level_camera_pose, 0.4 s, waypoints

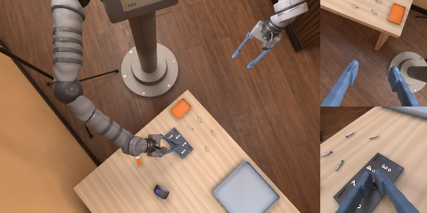R 82 1009 -41, 78 62 -3, -3 -1 -100, 4. L 354 807 326, -25 91 -34, -80 0 59, 60. Camera 1053, 0 99 15, 100 0 0
R521752240578562497497499400004 L589702331475591466420500559060

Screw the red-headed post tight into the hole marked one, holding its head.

R521752240564561453441500419000 L589702331475591466420500560060
